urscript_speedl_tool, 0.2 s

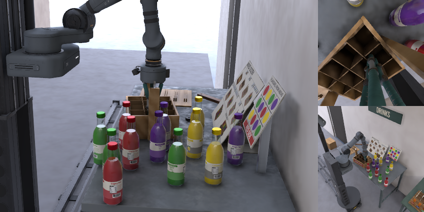R -11 582 1670, 0 100 0, 9 0 -100, 7. Base. Camera 660, 1 31 95, 100 -3 0

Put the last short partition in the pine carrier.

speedl(in_tool([0.001, 0.001, 0.006, 0.00, 0.00, 0.00]), a=5)
rq_move(198)
set_base([0.000, 0.000, 0.00])
